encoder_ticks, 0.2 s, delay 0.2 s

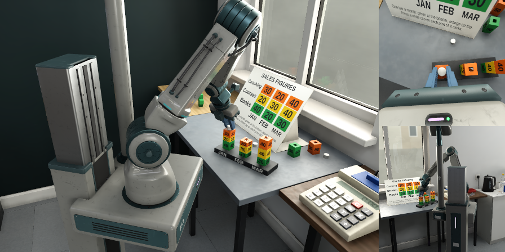R joints -24 36 58 128 -93 33 -88, 229 460 890, 23 41 -88, 87 -49 -1, 21. Torso joints 482. Base. Camera 342 -651 1414, -22 87 -43, 97 25 0
1774,2455,2711,3503,995,2426,1047,21,482,0,0,2048

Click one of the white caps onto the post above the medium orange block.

1777,2455,2714,3503,1003,2422,1041,38,483,0,0,2048
